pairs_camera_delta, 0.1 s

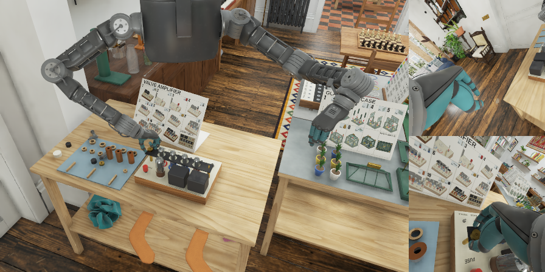R -261 57 1464, -3 77 64, 80 -36 48, 34, tips 15 22 124, 24 72 125, 6 71 125, -10 40 66. L 368 18 1015, -8 79 61, 77 -35 54, 4, tips 15 -33 124, 16 -61 125, 7 -43 74, -10 -40 66. Base. Camera 1936, 3 -77 -63

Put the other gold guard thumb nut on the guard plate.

R: position x=-3 y=-15 z=-9 rotation rx=-0.2 ry=+0.2 rz=-0.3 thumb thumb_x=+0 thumb_y=+0 thumb_z=+0 index index_x=+1 index_y=+0 index_z=+0 middle middle_x=+0 middle_y=+0 middle_z=+0 ring ring_x=+0 ring_y=+0 ring_z=+0 | L: position x=+0 y=+0 z=+0 grip=+1 thumb thumb_x=+0 thumb_y=+0 thumb_z=+0 index index_x=-1 index_y=+1 index_z=+0 middle middle_x=+0 middle_y=+0 middle_z=+0 ring ring_x=+0 ring_y=+0 ring_z=+0 | base forward=+0 left=+0 turn_left=+0.0
